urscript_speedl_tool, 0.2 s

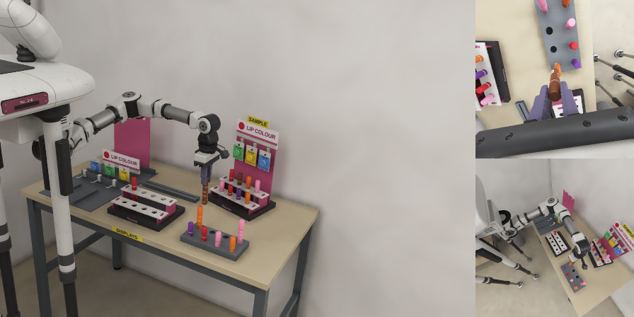R -61 716 1479, 0 100 1, -44 1 -90, 20. Base. Camera 948, 3 39 92, 100 -8 0

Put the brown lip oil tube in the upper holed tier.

speedl(in_tool([-0.262, -0.023, -0.054, 0.00, 0.00, 0.00]), a=5)
rq_move(255)
set_base([0.000, 0.000, 0.00])
